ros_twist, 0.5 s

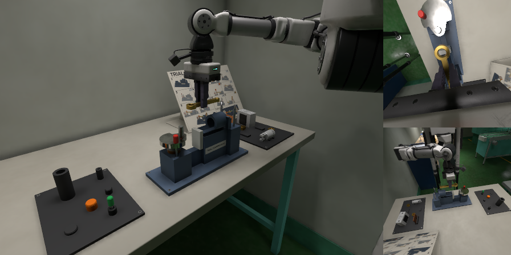R 616 12 207, 0 0 -100, 100 7 0, 11. Base. Camera 123 402 382, 75 -54 -38, -59 -81 -2

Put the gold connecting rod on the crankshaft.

twist: {linear: {x: -0.011, y: 0.065, z: -0.064}, angular: {x: 0.00, y: 0.00, z: 0.00}}
gripper: {position: 0.000}
cmd_vel: {linear: {x: 0.000, y: 0.000}, angular: {z: 0.000}}
